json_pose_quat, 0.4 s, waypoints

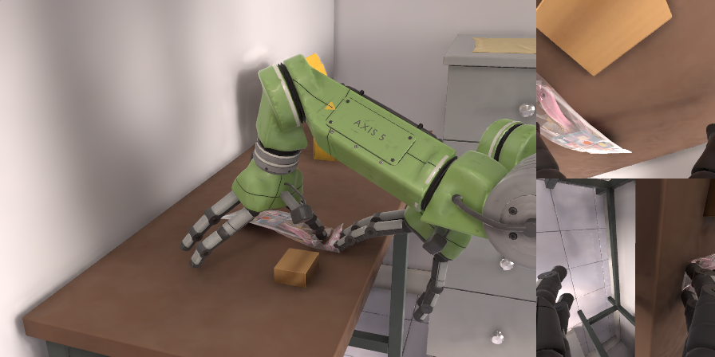R 505 111 744, 59 20 -79, 74 26 62, 126, tips 19 -74 146, 18 76 145, -18 77 146, -18 -74 147. L 654 226 789, 33 -4 -94, 32 95 7, 126, tips 18 101 127, 18 -103 128, -18 -103 128, -18 100 130. Base. Camera 138 773 1175, 62 -70 -35, -76 -65 -3
{"right": {"position": [0.505, 0.111, 0.744], "rotation": [0.191, 0.547, 0.770, 0.266], "gripper": 0.126, "thumb": [0.019, -0.074, 0.146], "index": [0.018, 0.076, 0.145], "middle": [-0.018, 0.077, 0.146], "ring": [-0.018, -0.074, 0.147]}, "left": {"position": [0.654, 0.226, 0.789], "rotation": [0.168, 0.165, 0.972, 0.008], "gripper": 0.126, "thumb": [0.018, 0.101, 0.127], "index": [0.018, -0.103, 0.128], "middle": [-0.018, -0.103, 0.128], "ring": [-0.018, 0.100, 0.130]}, "base": [0.000, 0.000, 0.000]}

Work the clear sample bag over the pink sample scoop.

{"right": {"position": [0.499, 0.109, 0.742], "rotation": [0.189, 0.548, 0.771, 0.264], "gripper": 0.121, "thumb": [0.018, -0.074, 0.146], "index": [0.018, 0.073, 0.147], "middle": [-0.018, 0.072, 0.147]}, "left": {"position": [0.654, 0.226, 0.787], "rotation": [0.169, 0.167, 0.971, 0.016], "thumb": [0.018, 0.102, 0.126], "index": [0.018, -0.101, 0.130], "middle": [-0.018, -0.103, 0.129], "ring": [-0.018, 0.102, 0.128]}}
